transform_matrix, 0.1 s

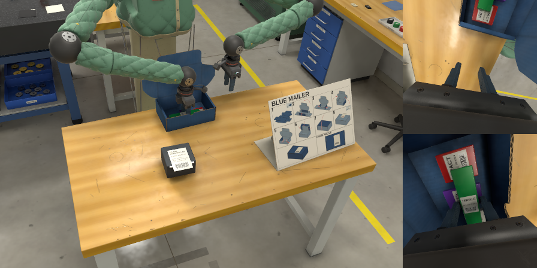R 596 -63 36, -1 0 -100, 100 0 -1, 48. L 606 146 154, -1 -1 -100, -100 -1 1, 40. Base. Camera 1864 -550 1177, -67 30 -68, 38 92 4
right matrix: -0.004 1.000 -0.006 0.596 1.000 0.004 0.001 -0.063 0.001 -0.006 -1.000 0.036; gripper: 0.048
left matrix: 0.008 -1.000 -0.007 0.606 -1.000 -0.008 -0.005 0.146 0.005 0.007 -1.000 0.154; gripper: 0.040
base: 0.000 0.000 0.000

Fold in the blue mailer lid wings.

right matrix: -0.002 1.000 -0.007 0.596 1.000 0.002 0.000 -0.062 0.000 -0.007 -1.000 0.039; gripper: 0.054
left matrix: 0.008 -1.000 -0.006 0.606 -1.000 -0.008 -0.005 0.146 0.005 0.006 -1.000 0.153
